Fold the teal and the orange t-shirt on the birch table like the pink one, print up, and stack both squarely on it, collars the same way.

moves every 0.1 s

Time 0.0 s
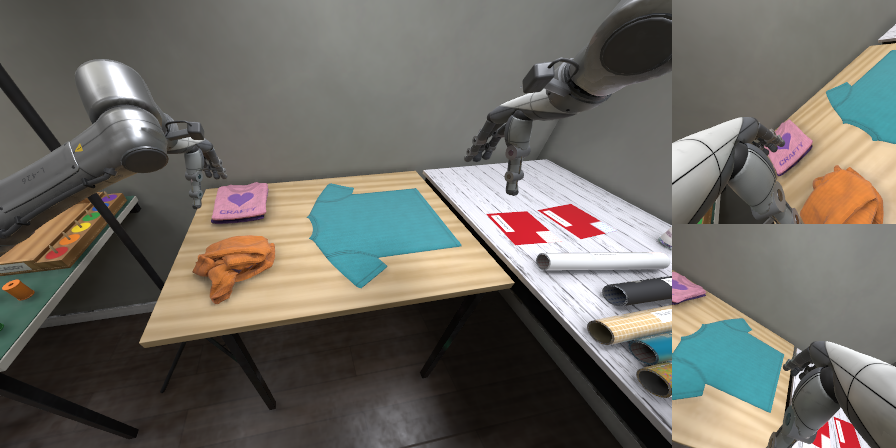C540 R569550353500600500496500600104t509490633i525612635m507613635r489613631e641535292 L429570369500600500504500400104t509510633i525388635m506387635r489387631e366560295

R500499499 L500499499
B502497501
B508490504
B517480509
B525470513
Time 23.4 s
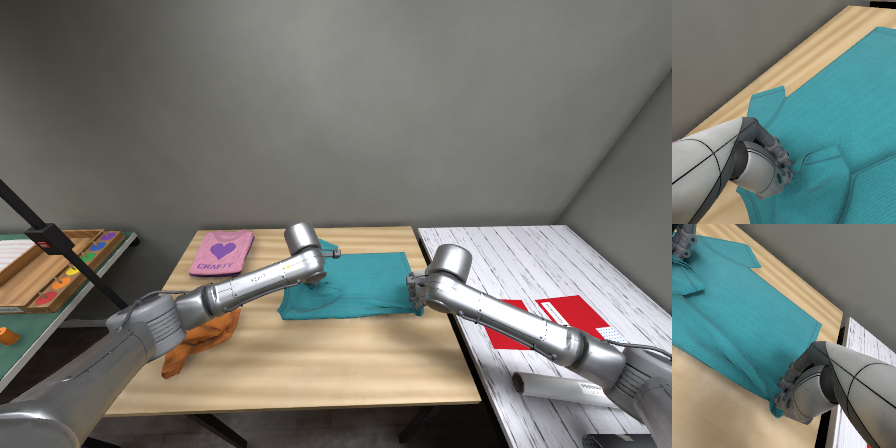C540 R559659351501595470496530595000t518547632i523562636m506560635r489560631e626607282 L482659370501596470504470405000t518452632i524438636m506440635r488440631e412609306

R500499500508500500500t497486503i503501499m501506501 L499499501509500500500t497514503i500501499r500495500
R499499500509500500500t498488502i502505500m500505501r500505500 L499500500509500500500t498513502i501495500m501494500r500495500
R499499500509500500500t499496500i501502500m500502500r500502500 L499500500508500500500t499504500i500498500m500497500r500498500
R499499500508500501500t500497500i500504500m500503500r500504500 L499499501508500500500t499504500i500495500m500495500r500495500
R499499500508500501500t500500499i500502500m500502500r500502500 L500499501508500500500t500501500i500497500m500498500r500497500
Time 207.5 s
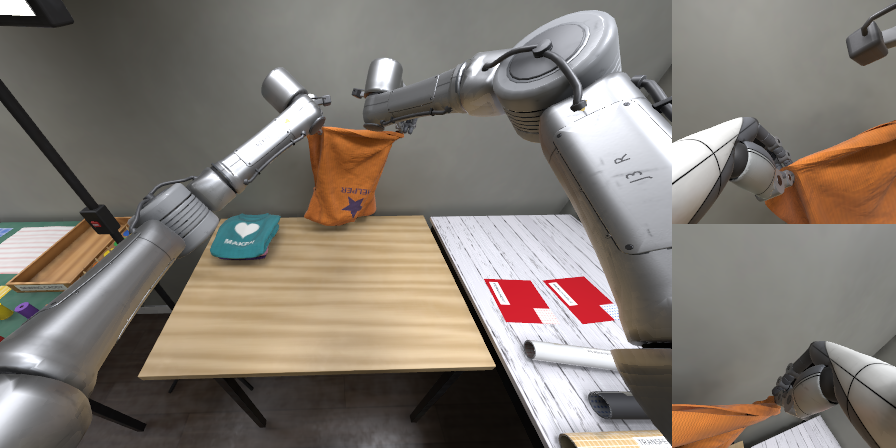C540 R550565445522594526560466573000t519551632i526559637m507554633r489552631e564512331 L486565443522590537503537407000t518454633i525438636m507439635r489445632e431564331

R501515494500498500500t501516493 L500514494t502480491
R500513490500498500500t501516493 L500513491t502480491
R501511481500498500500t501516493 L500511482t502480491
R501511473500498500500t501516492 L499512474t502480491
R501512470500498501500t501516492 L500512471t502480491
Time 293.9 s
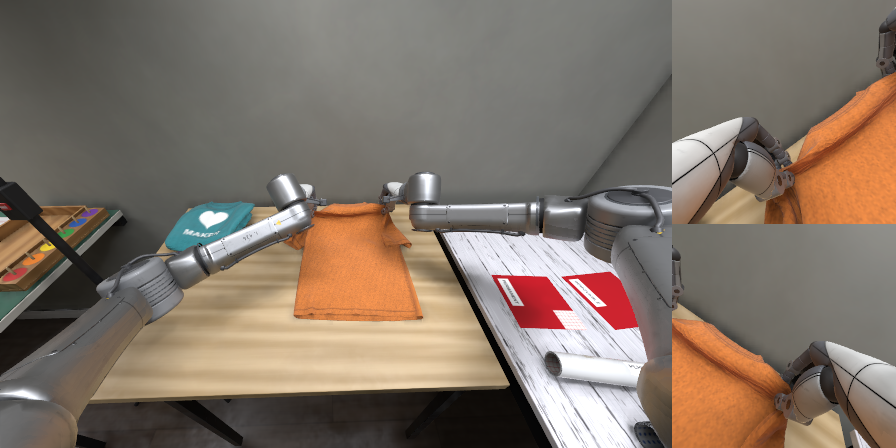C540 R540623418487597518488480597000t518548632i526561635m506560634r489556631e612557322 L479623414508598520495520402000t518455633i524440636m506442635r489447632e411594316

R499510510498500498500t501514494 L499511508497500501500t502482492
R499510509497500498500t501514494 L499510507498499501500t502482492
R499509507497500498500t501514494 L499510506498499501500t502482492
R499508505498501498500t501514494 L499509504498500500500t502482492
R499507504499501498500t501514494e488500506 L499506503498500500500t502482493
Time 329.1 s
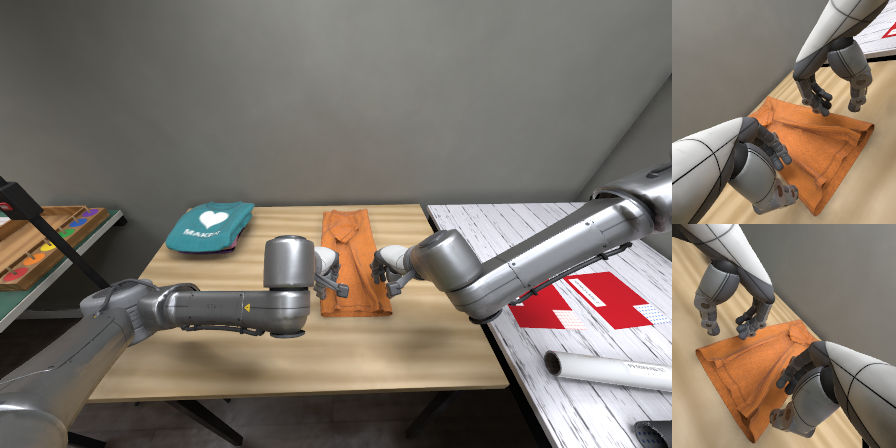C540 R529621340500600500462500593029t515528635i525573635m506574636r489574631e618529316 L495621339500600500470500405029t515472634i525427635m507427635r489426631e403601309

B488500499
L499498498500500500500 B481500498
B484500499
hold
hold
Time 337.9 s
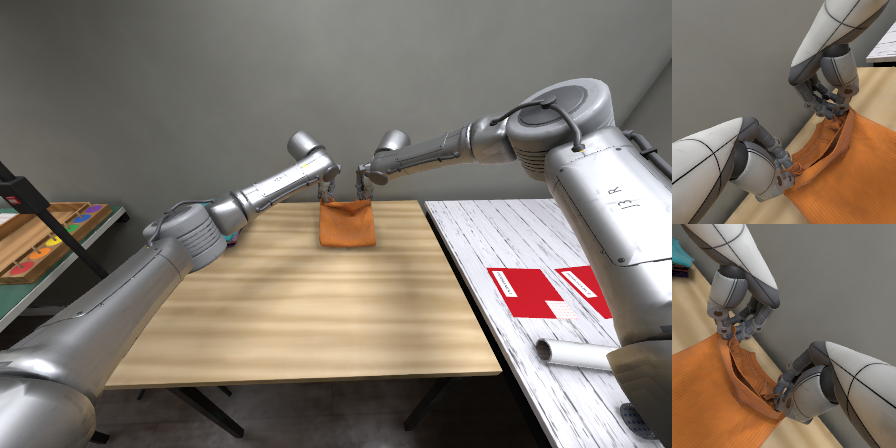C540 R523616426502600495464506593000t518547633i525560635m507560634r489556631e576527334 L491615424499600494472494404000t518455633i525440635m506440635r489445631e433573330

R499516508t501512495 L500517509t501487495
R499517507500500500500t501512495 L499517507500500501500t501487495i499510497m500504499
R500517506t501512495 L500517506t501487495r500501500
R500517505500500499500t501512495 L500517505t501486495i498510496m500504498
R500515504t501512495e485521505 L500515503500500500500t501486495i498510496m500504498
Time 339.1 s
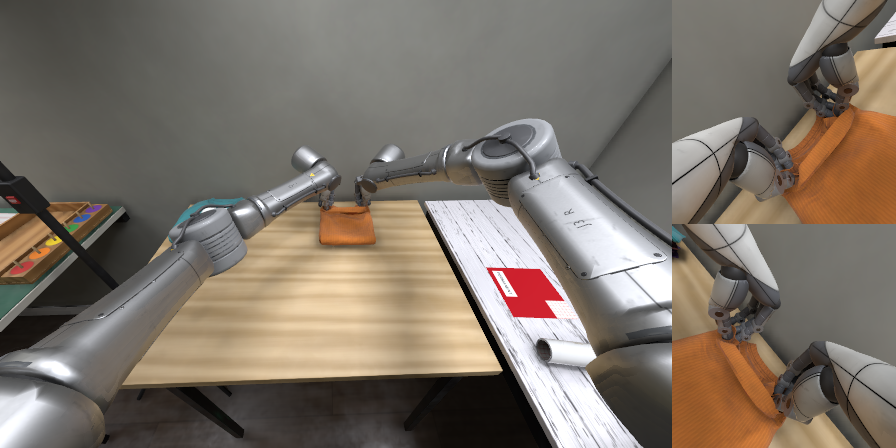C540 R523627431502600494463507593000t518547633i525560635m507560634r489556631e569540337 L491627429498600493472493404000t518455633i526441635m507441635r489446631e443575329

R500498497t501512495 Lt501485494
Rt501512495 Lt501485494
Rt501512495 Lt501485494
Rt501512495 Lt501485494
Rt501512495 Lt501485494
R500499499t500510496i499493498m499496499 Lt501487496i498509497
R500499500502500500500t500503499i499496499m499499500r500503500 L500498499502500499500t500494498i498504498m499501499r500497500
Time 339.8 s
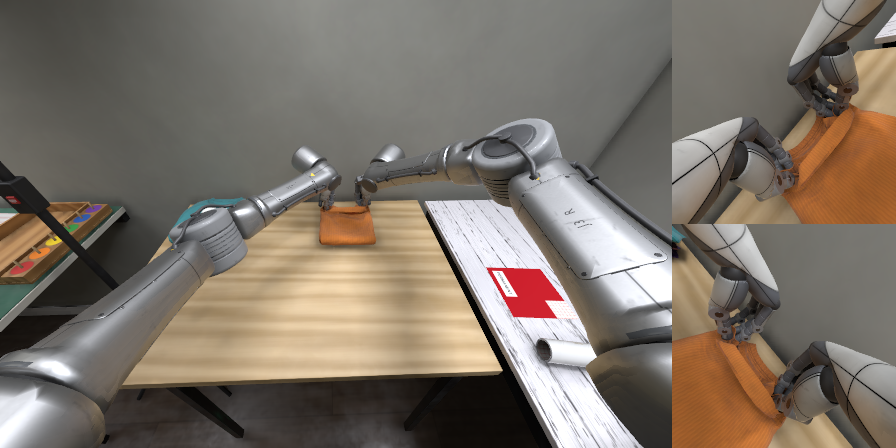C540 R523627431502600494463506593000t518547633i525560635m506560635r489556631e570540337 L491627430498600494472494404000t518455633i526441636m507441635r489445631e443575329

R499498500503500501500t499493501i500502500m500503500r500507500 L499498501503500499500t499504500i499498499m500497500r500492500
R499498501503500501500t498490501i500505500m500505500r500509500 L499499501503500499500t498509501i500494500m500494501r500492499
R500498501503500501500i500504501m500503501r500505500 L500499501503500499500t499507501i500497500m500497500r500494500
R500499501503500501500t499492501i500505501m500505501r500505500 L499499501503500499500t499507501i500495501m500496501r500494500
R500498502503500501500t499495500i500504500m500505500r500505500 L499498502503500499500t499506500i500495500m500495500r500493501
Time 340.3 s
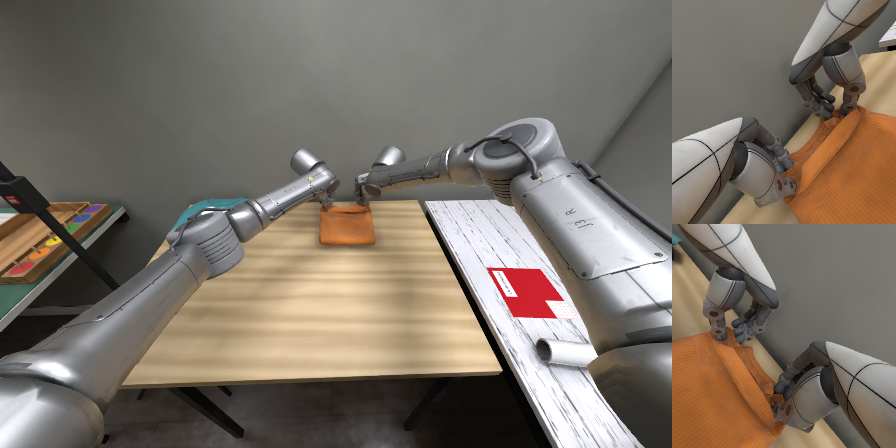C540 R523627433501600499463501593015t516535634i525566636m506566635r489566631e570540337 L491627432500600499472499404013t516464634i525435635m507435635r489434631e441576329

R499499504504500502500r500504500 L500498505504500499500t499504500r500495500
R499499506505500502500i500502500 L501498507505500499500
R499499507505500502500 L501499507505500499500
R499498507505500502500 L500498506505500498500
R498498505505500502500 L499497506506500498500
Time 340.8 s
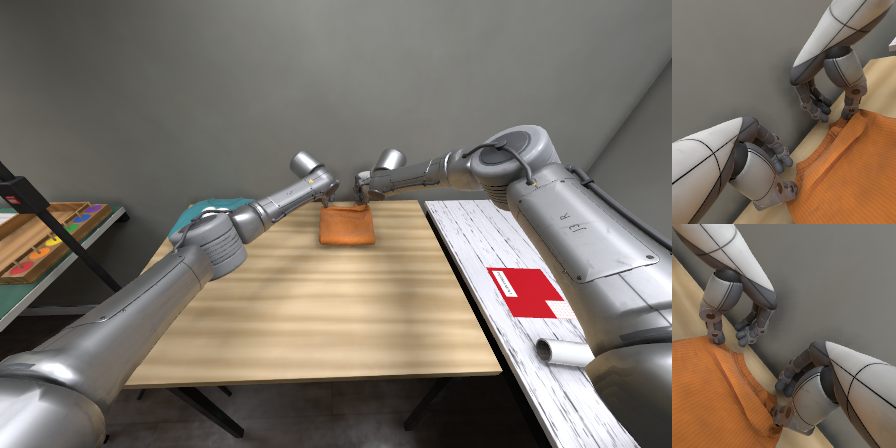C540 R523626438497600508463492593020t516533634i525568635m506569635r489569631e570542337 L491626437502600508472508404020t516467634i525431635m507431635r489431631e443577329

R499497504506500502500 L499497505506500498500
R500497503507500502500e508514499 L499498504507500498500e498502499
R500494501507500502500 L499493502507500498500e493502499
R501486499506500503500 L498486500506500498500
R501480497505500503500t500499500i500501500 L497479498505500498500t500501500
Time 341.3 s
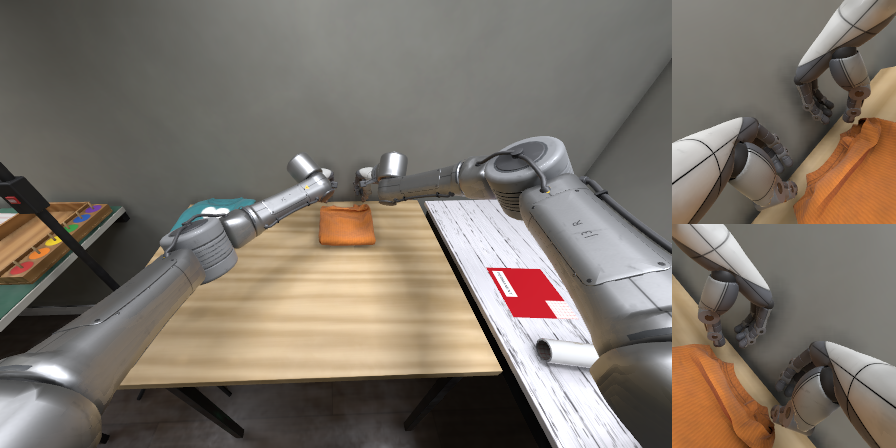C540 R523622441493598519464480591020t516533634i525569635m506569635r489569631e577546336 L491622439506598520472520406020t516467634i525431635m507431635r489431631e438579328

R503475497504500502500 L496475497504500499500
R504476495t500498500i500502500m500502500r500502500 L496475496t500502500i500498500m500498500r500498500
R504478493500500500500i500501500 L496477494
R504480491498500499500t500498500i500502500m500502500r500502500 L495480491498500500500t500502500i500498500m500498500r500498500
R505482488e500476498 L494482488
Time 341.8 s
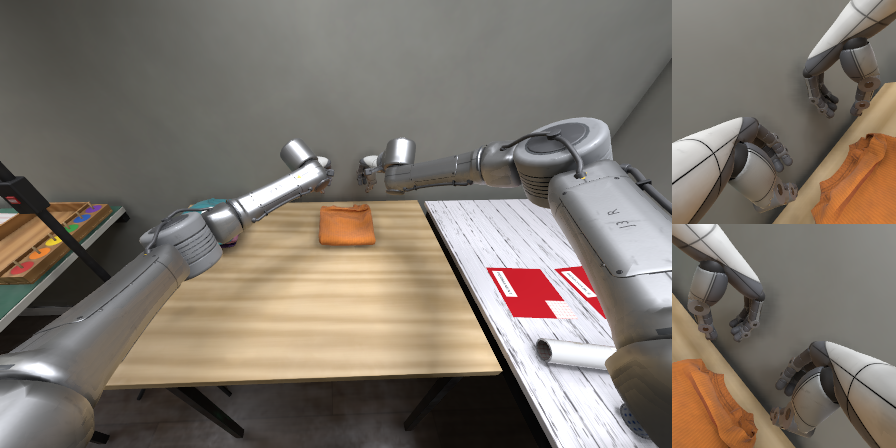C540 R525610439493598520464478591025t515530634i525571635m506571635r489572631e584538334 L489610437506598521473522406024t515470634i525429635m507429635r489429631e431577328

R505483486498500499500t500498500i500502500m500502500r500502500e503478496 L494483486498501500500t500502500i500498500m500498500r500498500
R506485485r500501500 L494485486498501500500
R506488485498500500500i500501500r500501500 L495487486498500501500i500498500
R506489486498500500500t500499500r500501500 L495489486498500501500t500501500m500499500
R505491485498500499500t500499500i500501500m500501500 L495490486t500501500m500499500r500499500
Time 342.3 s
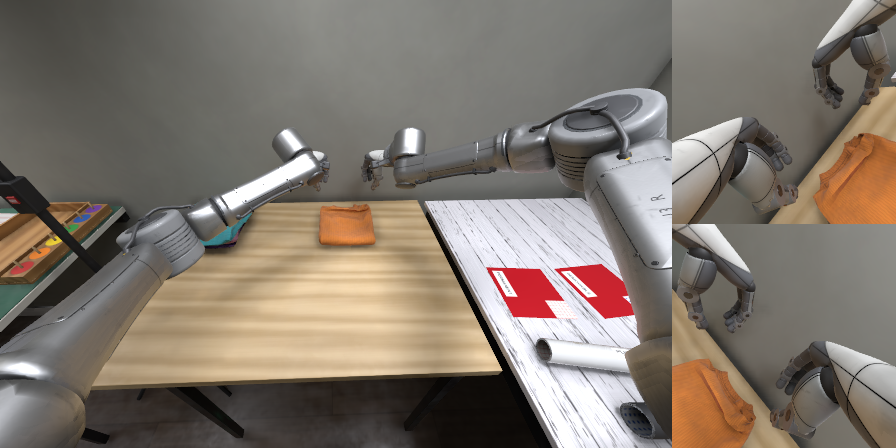C540 R528604432493598518464481591028t515529634i525573635m506573635r489573631e590529331 L486604430505598518472519406028t515471634i525427635m507427635r489427631e423575327

R505491485r500501500 L495492486498500500500t500501500
R504493489499500500500 L495494489
L498496494
hold
hold
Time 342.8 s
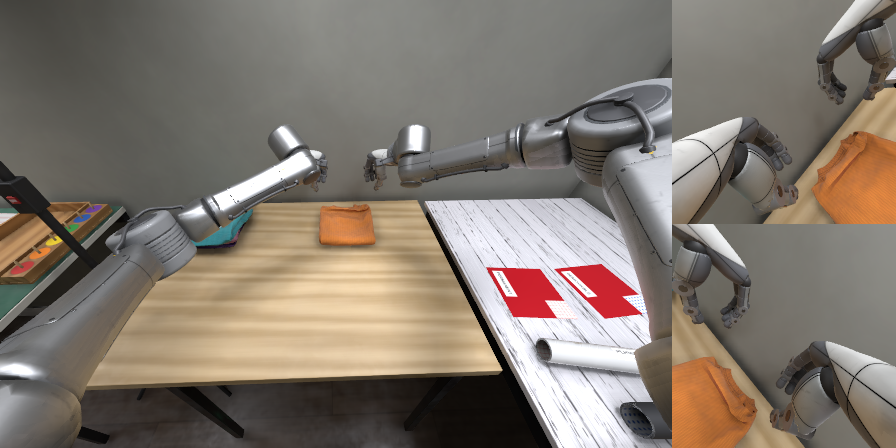C540 R530601428494598516464482592029t515528634i525573636m506574635r489574631e593526329 L485601426505598517472518406029t515472634i525427635m507427635r489426631e419575327

hold
hold
hold
R500499498
L500499499
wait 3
B500503500
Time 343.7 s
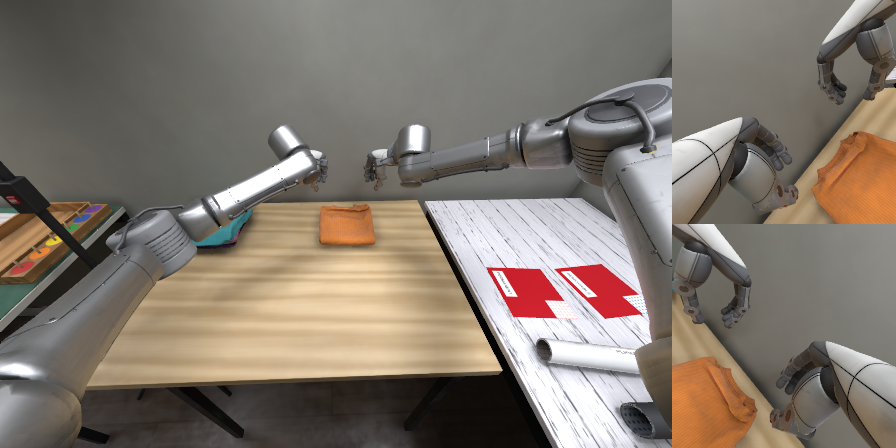C540 R530601428494598516464482592029t515528634i525573636m506574635r489574631e593526329 L485601426505598517472517406029t515472634i525427635m507427635r489426631e419575327

B500513500
B500526500
B500539500
B500549500
B501557500
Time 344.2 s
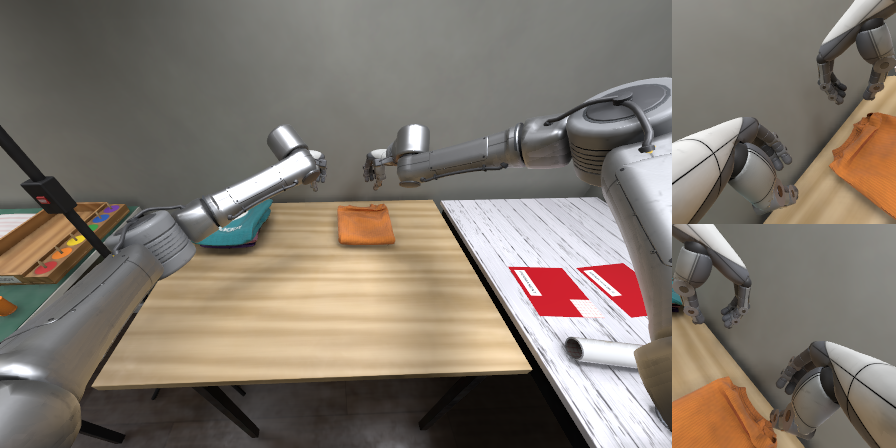C540 R529601428494598516464482592029t515528634i525573636m506574635r489574631e596526330 L484601426505598517472517406029t515472634i525427635m507427635r489426631e422575327

B501560500
B501561500
B500558500
B500552500
B500544500
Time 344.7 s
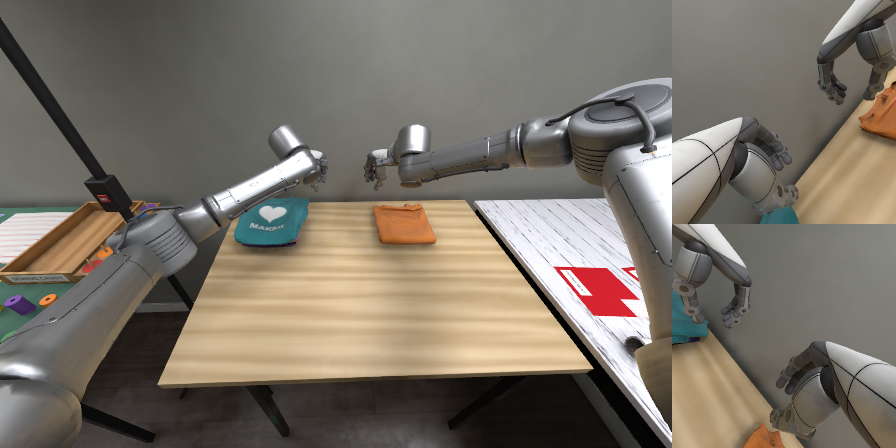C540 R530601428494598516464483592029t515528634i525573636m506574635r489574631e594526329 L485601426505598517472517406029t515472634i525427635m507427635r489426631e420575327

L502498499 B500533500
B500519500
hold
hold
hold
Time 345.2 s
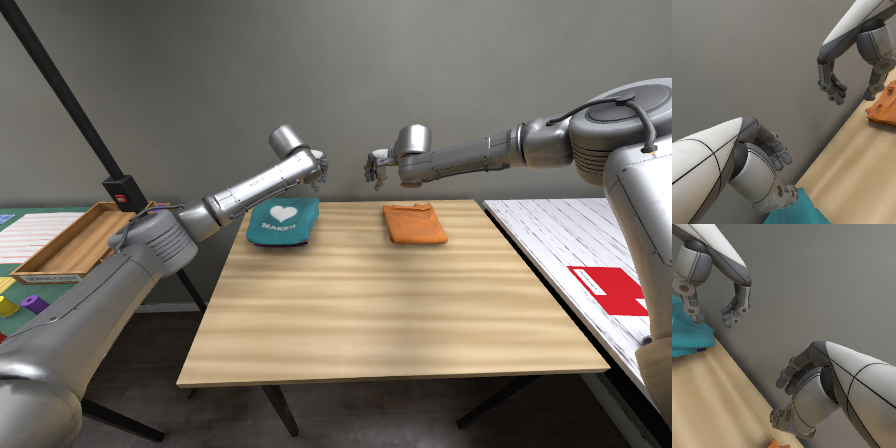C540 R530602428494598516464482592029t515528634i525573636m506574635r489574631e593526329 L485601426505598517472517406029t515472634i525427635m507427635r489426631e419575327

hold
hold
hold
hold
hold
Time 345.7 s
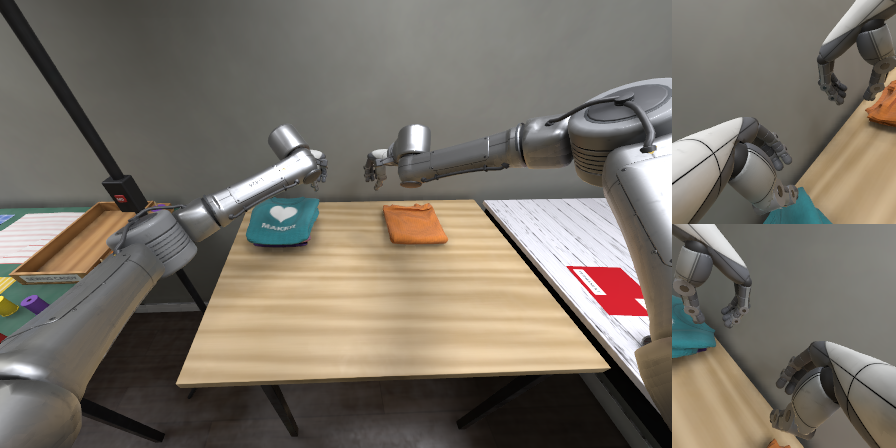C540 R530601428494598516464482592029t515528634i525573636m506574635r489574631e593526329 L485601426505598517472517406029t515472634i525427635m507427635r489426631e419575327

R493496494 L493496494
R485494489499500500500t500499500i500501500m500501500r500501500 L485494490t500501500i500499500m500499500r500499500
R480493487 L480493488499500500500
R479493486499500499500t500498500 L480494487t500501500i500499500
R479494485 L480495486498500501500
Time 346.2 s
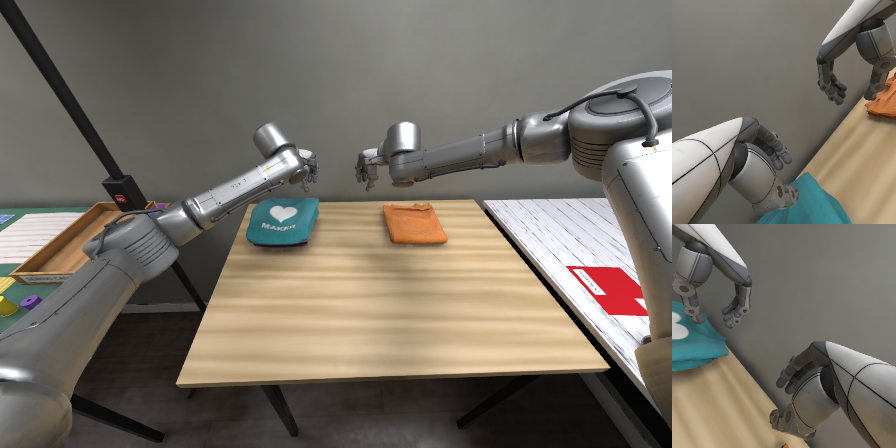C540 R521599423494599515464484592031t515527634i525574636m506574635r489575631e592524329 L477599421505599516472516405031t515473634i525426635m507426635r489425631e411575324

R478495484499500499500i500501500m500501500r500501500 L480495485t500501500i500499500m500499500r500499500
R476496481e488494503 L478494483
R474495480498499500500t500499500i500501500 L476495481498500500500t500501500i500499500m500499500
R473495478 L475496479t500501500
R472497476498500499500i500501500m500501500r500501500 L475497478498500501500t500501500i500499500m500499500r500499500
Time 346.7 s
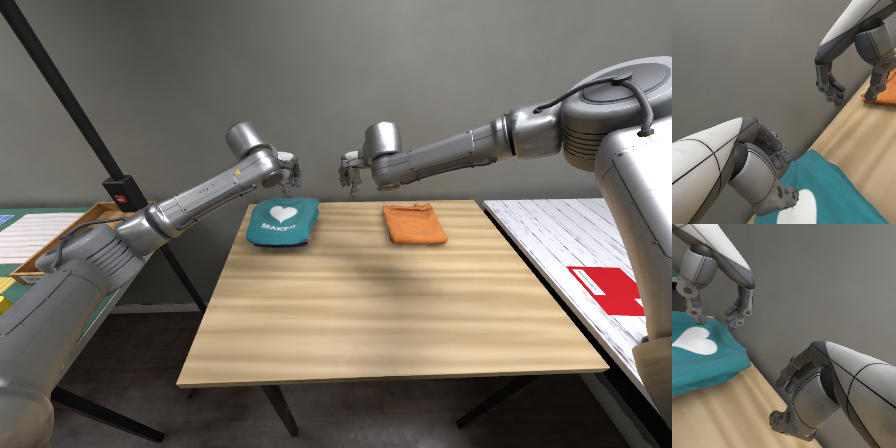C540 R508597412495599513464486592034t515526634i525575636m506575635r489576631e588521330 L464597411504599513472514405033t515474634i525425635m507424635r489424631e398576318

R472499475498500499500 L476498476498500501500t500501500
R472499474498500499500t500499500i500501500m500501500r500501500 L476498475498500501500t500502500i500499500m500499500r500499500
R473499473i500501500m500501500r500501500e484496503 L477499474497500501500r500499500
R474500473499500500500t500498500i500501500m500501500r500501500 L479500473i500499500m500499500r500499500e476497484
R476502473498500500500i500501500m500501500r500501500 L481501473498500500500t500501500i500499500m500499500r500499500
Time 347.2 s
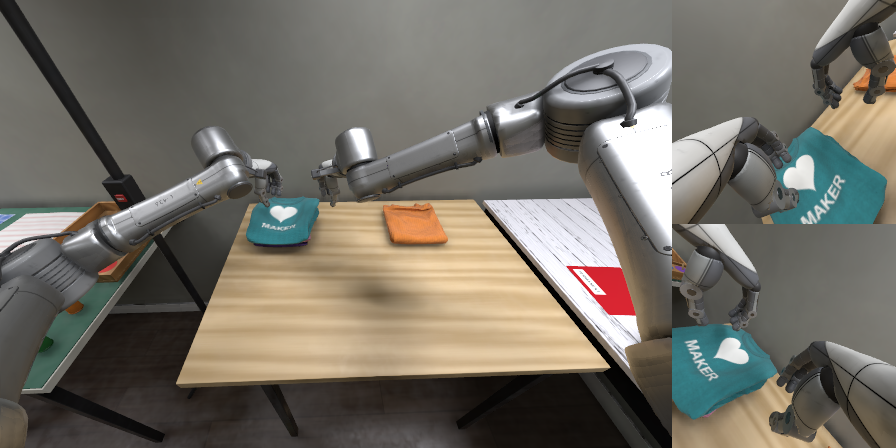C540 R493597398496599510464489593037t514525634i525577636m506577635r489578631e581518331 L452597397503599510472511405036t514476634i525423635m507423635r489422631e384576309

R477504473i500501500m500501500r500501500 L482504473t500501500i500498500m500498500r500499500
R479507474i500501500m500501500r500501500 L484507474498500501500t500501500r500499500
R481509476499500500500t500499501i500501500m500501500r500501500 L486508476t500501500r500499500
R483509477m500501500r500501500 L489509477t500501500r500499500
R485509478499500499500t500499500i500501500m500501500r500501500e487502503 L490509478499500500500t500501500i500499500m500499500r500499500
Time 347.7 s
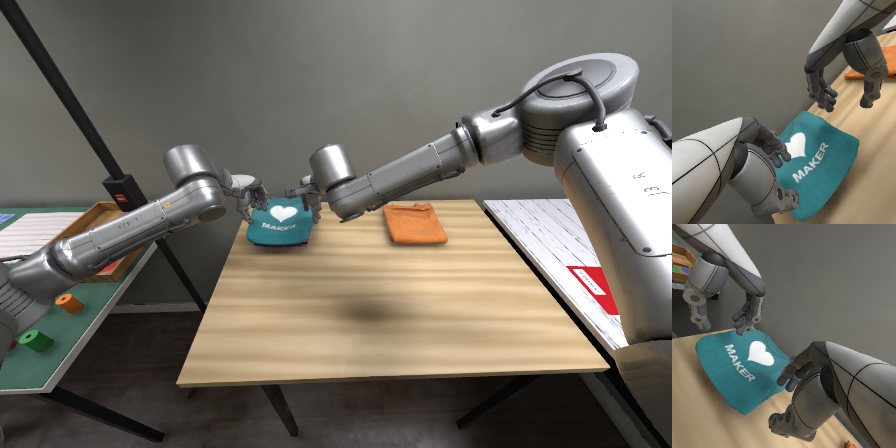C540 R483601386497600509464491593039t514523634i525578636m506578635r489579631e575520333 L444601385502600509472509404039t514477634i525421635m507421635r489421631e373577298

R487509480e486502503 L491509479t500501500
R489509482499500500500t500499500m500501500 L492509480498500500500t500501500r500499500
R490509483i500501500r500501500 L494509482
R492508485499500500500 L496508485499500501500
R495505490 L498504490
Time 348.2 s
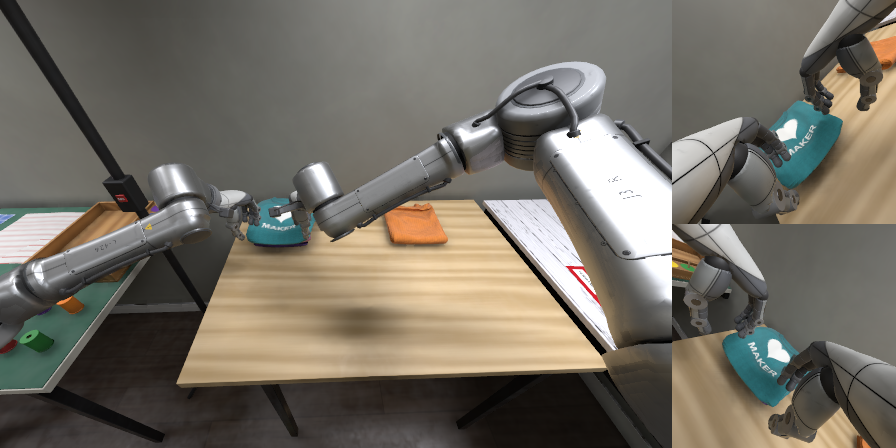C540 R476607376497600507464493593042t514522634i525580636m506580635r489580631e569523335 L440607374502600507472507404041t514478634i525421635m507420636r489420631e368579289

hold
hold
R502499499
hold
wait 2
R502499500 L501499500
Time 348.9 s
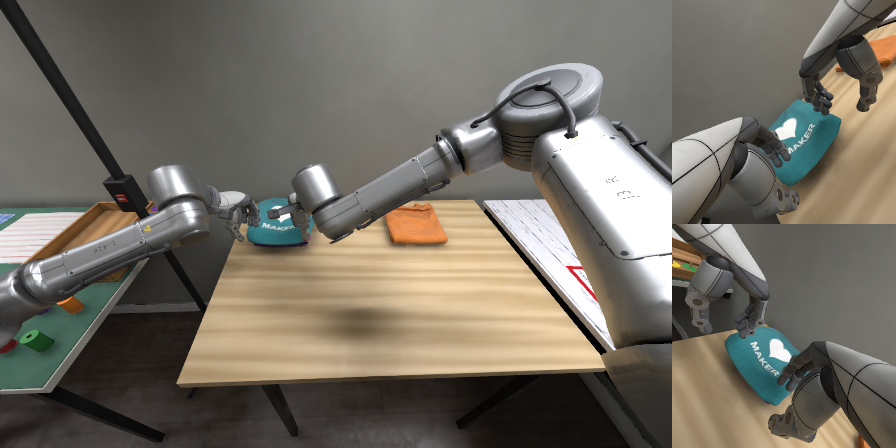C540 R476607376497600507464493593042t514522634i525580636m506580635r489580631e569523335 L440607374502600507472507404041t514478634i525421635m507420636r489420631e367579289

hold
hold
hold
R500501499502500501500 L501502499503500499500t500501500
R499504499505500502500t500499500i500501500m500501500r500501500 L501505499505500498500i500499500m500499500r500499500
R498506499507500502500 L501507499506500498500t500501500
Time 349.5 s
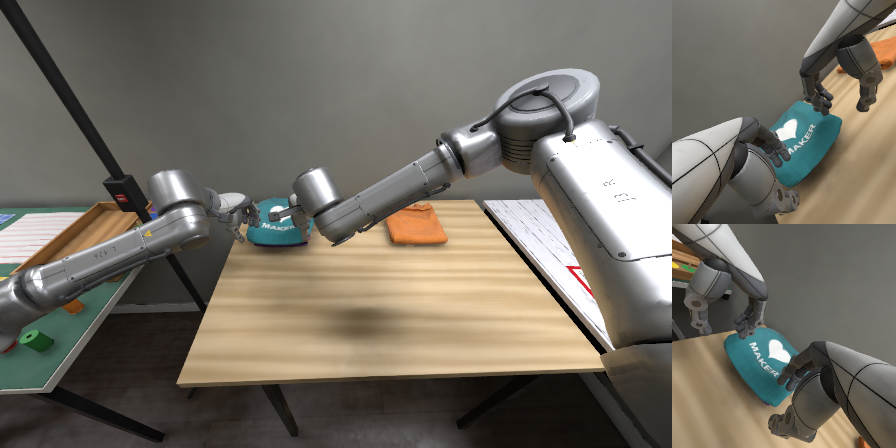C540 R476608376496599510464489593042t514522634i525580636m506580635r489581631e569525336 L440608375503599510472511405042t514478634i525420635m507420636r489420631e367582287

R498507499507500503500 L501507499507500498500t500501500i500499500m500498500r500499500
R498509500508500504500t500499500m500501500 L500509499509500498500t500501500r500499500
R498510500509499504500t500499500i500501500r500501500e500520503 L500510501510500497500t500502500i500498500r500499500
R498512502510500504500t500498500m500501500e498522503 L500512502510500497500r500499500
R498513503511500504500t500499500e499528503 L500513503511500497500m500499500r500499500
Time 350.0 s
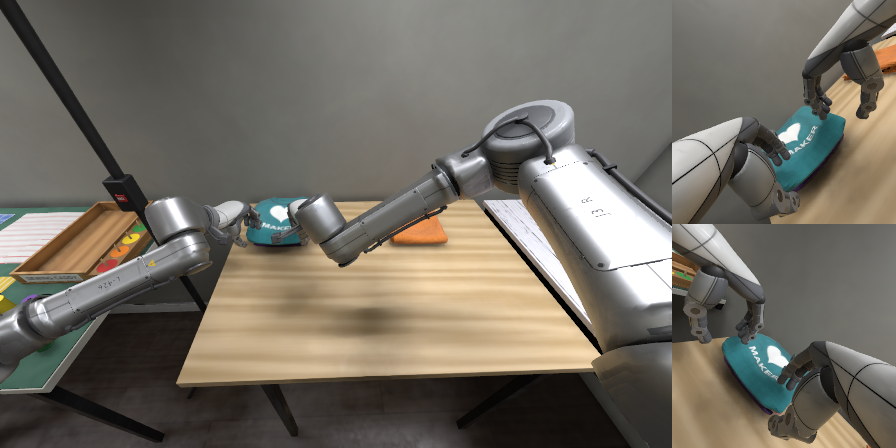C540 R474613378490596526465472589045t514520634i525581636m506581635r488582631e570535337 L440613376508596526473528408046t514480634i525418635m507418636r489418631e366591279

R499513504511500504500t500499500i500501500m500501500r500501500 L500514504511500496500t500501500r500499500
R500513504511500504500t500499500 L500514504511500496500r500499500
R499513504510500504500 L500513505511500497500
R499512505509500504500 L501512505510500497500
R500511506509500504500 L501511506509500498500
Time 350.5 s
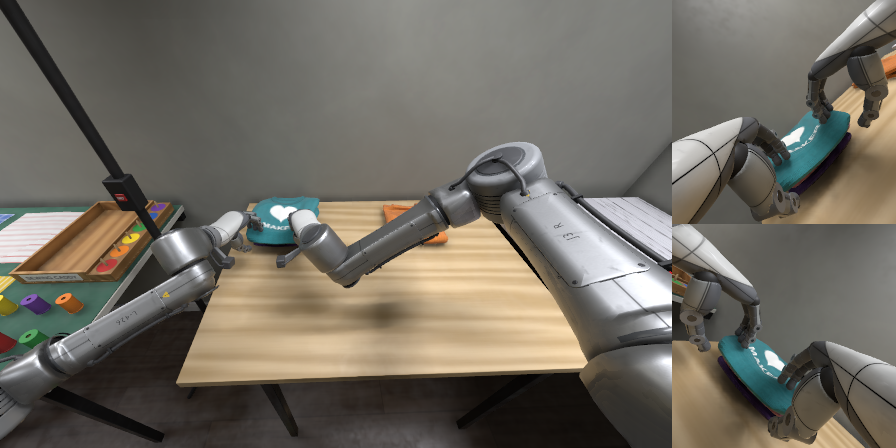C540 R472619381483588544468453582047t513519634i525582636m507582635r488583631e570550338 L440620380514588545475547415047t513481634i525418635m507417636r489417631e371606270

R501510506508500503500 L500510506508500498500
R501509506507500503500 L500508506507500498500
R501507505506499503500 L500507505506500498500
R501504502e499507499 L501505502
R501501500e498500500 L501501500
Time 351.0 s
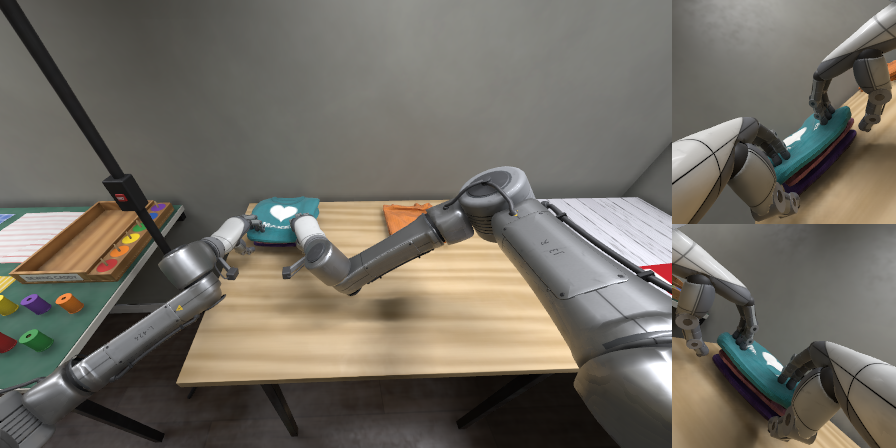C540 R472624385479582553470443576047t513519634i525582636m507582635r488583631e570559337 L439625383517582554477557421047t513481634i525418635m507418636r489417631e376615265

hold
Lm499500500
hold
Rt500502500i500497500m500498500r500498500 Lt500498500i500502500m500502500r500502500
R501498500t500504500m500499500r500495500 Lt500497500m500501500r500505500
Rt501511498i499494499m500497499r500494500 L501498500t501491499i499505499m500503499r500506500
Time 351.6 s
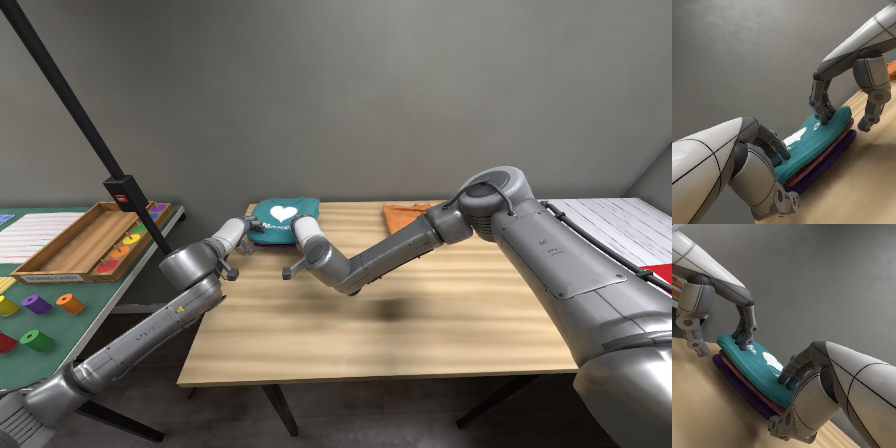C540 R472624385479582553470443576044t514521634i525580636m506581635r488581631e570558337 L439625383517582555477557421044t514479634i525419635m506419635r489419631e376615265

R500498500t500502500i500497500m500497500r500498500 L501498501t500498500i500502500m500503500r500502500
R500498501t500502500i500496500m500496500r500497500 L501498501t500497500i500504500m500505500r500503500
Rt500501500i500496500m500496500r500497500 L502498500501500500500t500498501r500504500
R501498500t501503500i500495500m500495500r500495500 L502498500i500504500m500505500r500505500
R500498500t500503500i500496500m500496500r500495500 L501498500t501496500i500504500m500505500r500505500
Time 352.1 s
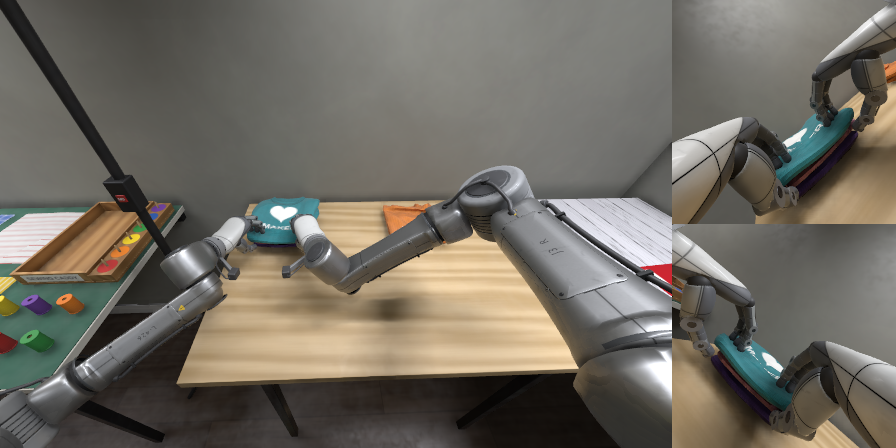C540 R472624386479582553470443576032t515527634i525574635m506576635r489575631e570558337 L440624384517582555477558422033t515474634i525424635m506424635r489426631e377616265

R500498500t500503500i500495500m500496500r500495500 L501498500t501495500i500504500m500505500r500505500
Rt500503500i500495500m500495500r500495500 L501498500t501495500i500504500m500505500r500505500
R501498500t500503500i500495500r500495500 L501498501t501496500i500504500m500506500r500505500
R501498501t500503500i500495500m500495500r500495500 Lt501496500i500504500m500506500r500504500
Rt501505501i500495500m500495500r500495500 L502498500t501496500i500505500m500506499r500505500
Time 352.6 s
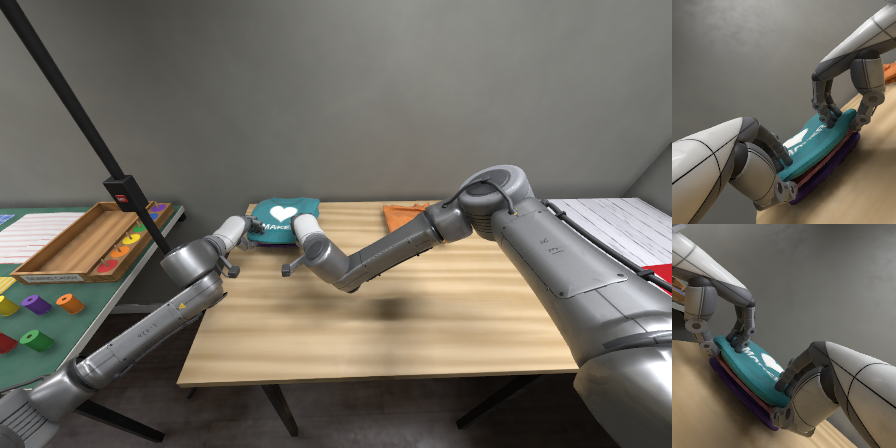C540 R472623386479582553470443576021t515531634i525567636m506569635r489567632e570558338 L440624385517582555477558422020t516467634i525430635m506431636r489433631e377615266

R500499500i500495500m500495500r500495500 L502498500t501496500i500505500m500507499r500505500
R500498500t501504500i500494500m500494500r500495500 Lt501496500i500505500m500507499r500505500
R500498500t501506500i500493500m500494500r500494499 L501499501t501496500i500505500m500506499r500506500
R501499500t501506499i500492499m500493499r500493499 L501498501t501495500i500506500m500507499r500506500
Rt501506500i499491499m500493499r500494499 L501499500t500499500i500506500m500507499r500506499
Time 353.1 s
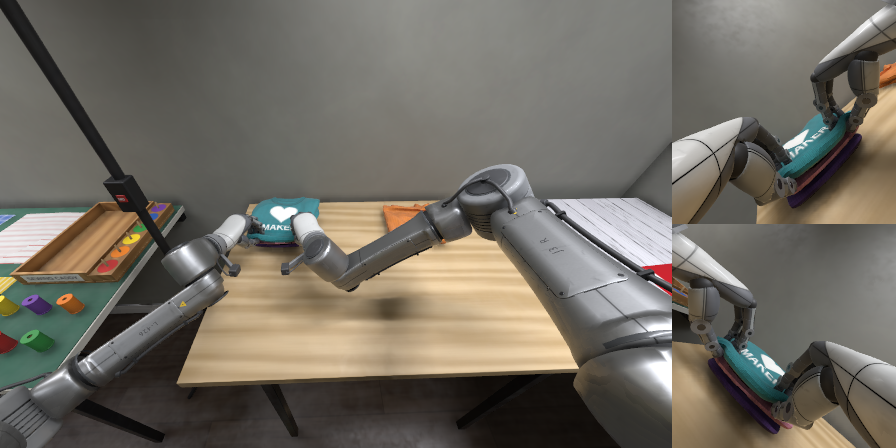C540 R471623387479582553470443576009t516537635i525560637m507564637r489561632e570558338 L440623386517582555477558422011t516463635i525436636m507436636r489440632e377615267

R501500500t501506500i499491498m500492499r500494500 Li499507499m500507499r500507499
Rt501503500i499496499m500492499r500494500 Li499508499m500507499r500506499
Rt502512496i498491497m499494497r500494499 Li499508499m500502499
Rt503522493i497486495m499491496 Li500508498
Rt504530489i496483493m499490495 Lt501491498i499506498m499505498
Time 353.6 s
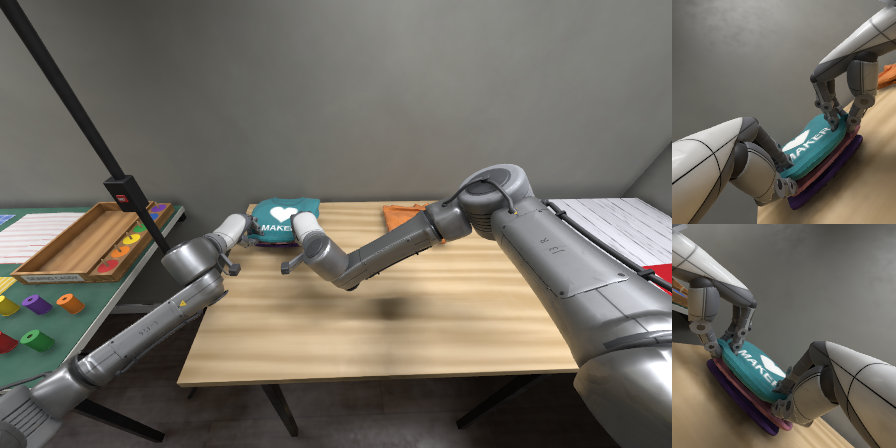C540 R471622387479582554470442576004t516538635i526555636m507560637r488554632e570558338 L440623386517582555477558422008t516465635i526443637m507439636r489447632e377615268

Rt503529489 Lt502482495i497509496m499508497
Rt503528489i493486494 Lt503474491i496513494m499510496
Rt503528489m499489495 Lt503474490i496515493m500510495
Rt503528489 Lt503476490
Rt503528489i496484493 Lt503476491
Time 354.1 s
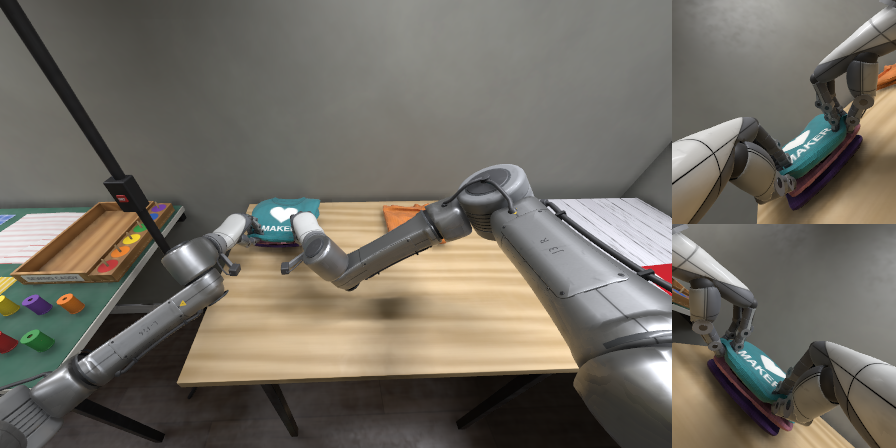C540 R471622387478582553470442576002t516538635i523555636m506559637r488554632e570558338 L440623386517581555477558422003t517460634i524442636m507441636r489447632e377615268

Rt503528489m500490495 Lt502477491
Rt503528489 Lt502477491
Rt503528489 Lt502477491m499510496
Rt503528489 Lt502477491
Rt503528489 Lt503477491i498516494
Rt503529489 Lt503476491
R502500500t503529489 L500501499t503476491
R502497501499501499500t503529489 L500497500498499501500t503476491m499511495
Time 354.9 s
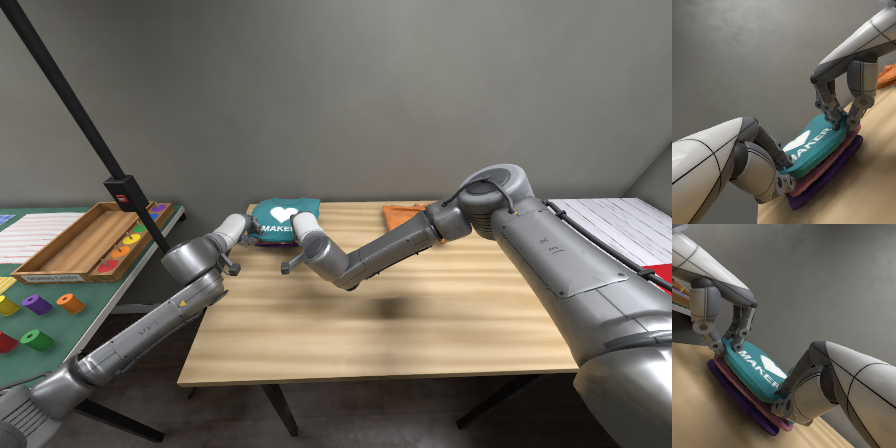C540 R471622387478582553470442576002t516538636i522555636m507558636r488553632e570557338 L440622386517581556477558422002t517460634i527443636m507441637r489446632e377615268

R501493502498501499500t503529489 L500493501497499501500t503476491i495515494
R501489503497500499500t503529489 L500489502497500501500t503476490e492483513
R501485502497500499500t503529489 L501485503497500501500t503475490
R501483502496500499500t503529489e500481501 L501483503496500501500t503475490i496516493
R501483503496500498500t503529489e498479501 L501482503496500502500t503475490
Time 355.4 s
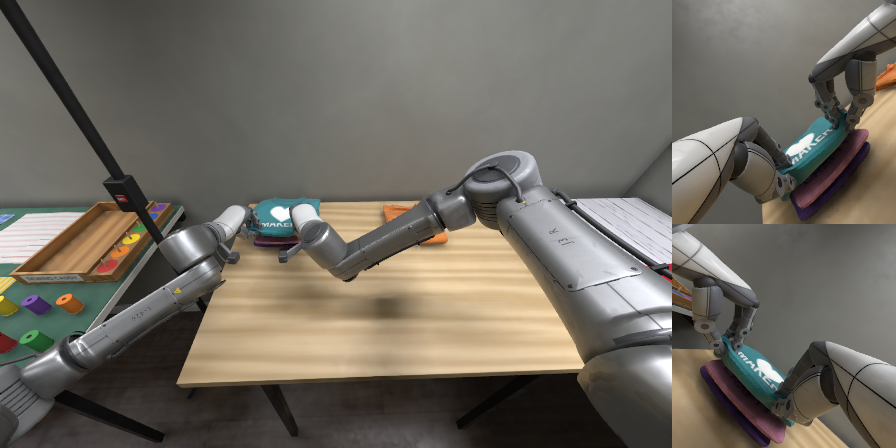C540 R471617388480585549469447579002t516538636i522555636m507557636r488552631e570550338 L440618387515585551476553419001t517460635i525443636m508442636r489447632e373607273

R501484503497500498500t503529489e499482501 L500482503496500502500t503475490
R501485502497500499500t503529489 L501484502497500501500t503475490r500502500
R501487502497501499500t503529489 L501488501497500501500t503475490
R501490501t503529489 L500490501t503475490
R501495499499500500500t503529489 Lt503475490
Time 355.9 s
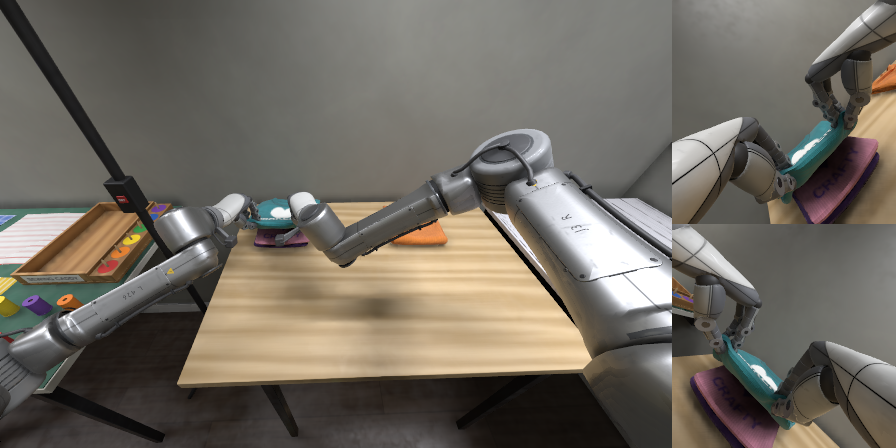C540 R471610390483588544468453582002t516538636i522555636m507557636r488552631e570543338 L440611388513588545475547415001t517460635i523443636m508442636r489448632e371599279

Rt503529489 L501497499t503475490
Rt503529489 Lt503475490
Rt503529489 Lt503475490
Rt503529489 Lt503475490
Rt503529489 Lt503475490
Rt503529489 Lt503475490
Rt503529489 Lt503475490
Rt503529489 Lt503475490
Rt503529489 Lt503475490
Rt503529489 Lt503475490
Rt503529489 Lt503475490
Rt503529489 Lt503475490
Rt503529489 Lt503475490
Rt503529489 Lt503475490
Rt503529489 Lt503475490
Rt503529489 Lt503475490
Rt503529489 Lt503475490
Rt503529489 Lt503475490
Rt503529489 Lt503475490
Rt503529489 Lt503475490
Rt503529489 Lt503475490
Rt503529489 Lt503475490
Rt503529489 Lt503475490
Rt503529489 Lt503475490
Rt503529489 Lt503475490
Rt503529489 Lt503475490
Rt503529489 Lt503475490
Rt503529489 Lt503475490
Rt503529489 Lt503475490
Rt503529489 Lt503475490
Rt503529489 Lt503475490
Rt503529489 Lt503475490
Rt503529489 Lt503475490
Rt503529489 Lt503475490
Rt503529489 Lt503475490
Rt503529489 Lt503475490
Rt503529489 Lt503475490
Rt503529489 Lt503475490
Rt503529489 Lt503475490
Rt503529489 Lt503475490
Rt503529489 Lt503475490
Rt503529489 Lt503475490
Rt503529489 Lt503475490
Rt503529489 Lt503475490
Rt503529489 Lt503475490
Rt503529489 Lt503475490
Rt503529489 Lt503475490
Rt503529489 Lt503475490
Rt503529489 Lt503475490
Rt503529489 Lt503475490
Rt503529489 Lt503475490
Rt503529489 Lt503475490
Rt503529489 Lt503475490
Rt503529489 Lt503475490
Rt503529489 Lt503475490
Rt503529489 Lt503475490
Rt503529489 Lt503475490
Rt503529489 Lt503475490
Rt503529489 Lt503475490
Rt503529489 Lt503475490
Rt503529489 Lt503475490
Rt503529489 Lt503475490
Rt503529489 Lt503475490
Rt503529489 Lt503475490
Rt503529489 Lt503475490
Rt503529489 Lt503475490
Rt503529489 Lt503475490
Rt503529489 Lt503475490
Rt503529489 Lt503475490
Rt503529489 Lt503475490
Rt503529489 Lt503475490
Rt503529489 Lt503475490
Rt503529489 Lt503475490
Rt503529489 Lt503475490
Rt503529489 Lt503475490
Rt503529489 Lt503475490
Rt503529489 Lt503475490
Rt503529489 Lt503475490
Rt503529489 Lt503475490
Rt503529489 Lt503475490
Rt503529489 Lt503475490
Rt503529489 Lt503475490
Rt503529489 Lt503475490
Rt503529489 Lt503475490
Rt503529489 Lt503475490
Rt503529489 Lt503475490
Rt503529489 Lt503475490
Rt503529489 Lt503475490
Rt503529489 Lt503475490
Rt503529489 Lt503475490
Rt503529489 Lt503475490
Rt503529489 Lt503475490
Rt503529489 Lt503475490
Rt503529489 Lt503475490
Rt503529489 Lt503475490
Rt503529489 Lt503475490
Rt503529489 Lt503475490
Rt503529489 Lt503475490
Rt503529489 Lt503475490
Rt503529489 Lt503475490
R501498500t503529489 L500498500499500500500t503475490
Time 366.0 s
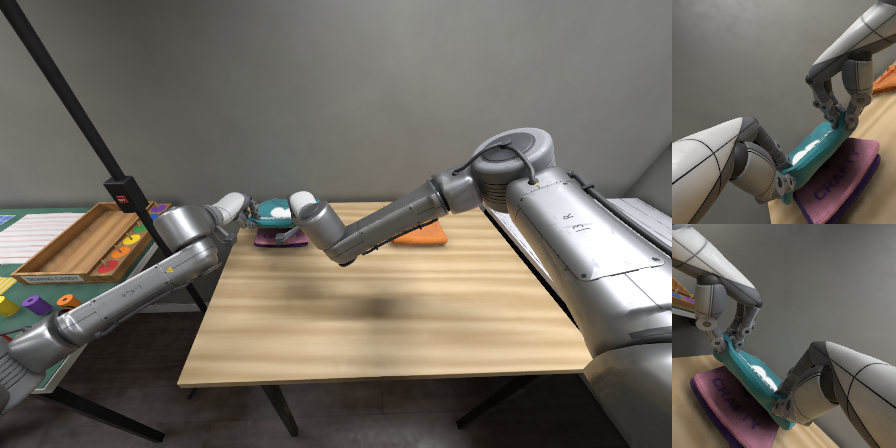C540 R471610390483588544468453582002t516538636i522555636m507557636r488552631e570543338 L440610388513588545475547415001t517460635i523444636m508442636r489448632e371599279

R501492502499500499500t503529489 L500492502498500501500t503475490
R501485504498500499500t503529489 L501485504498500501500t503475490
R502482506497500499500t503529489e498484499 L501482505498500501500t503475490
R502482506497500499500t503529489e498481498 L501482506497500501500t503475490
R501481507497500499500t503529489 L500481507497500501500t503475490
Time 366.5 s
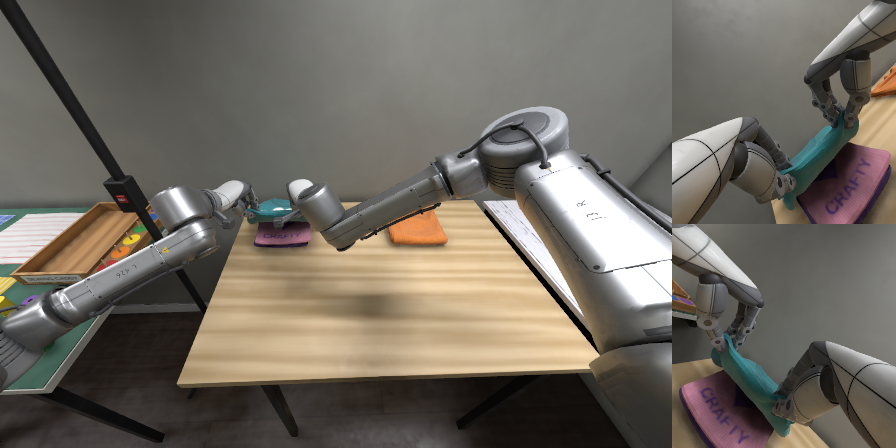C540 R471602393484591539467458584002t516538636i522555636m507557636r488552631e570535337 L440602392512590541475543413001t517461635i523444636m508442636r489448632e370592285

R500481507497500499500t503529489 L500480507497500501500t503475490
R501479508497500499500t503529489 L501479508496500501500t503475490
R501479508497500499500t503529489 L501479509496500502500t503475490
R501478510496500498500t503529489 L501478510496500502500t503475490
R501478511496501498500t503529489e492479496 L500477510496500501500t503475490
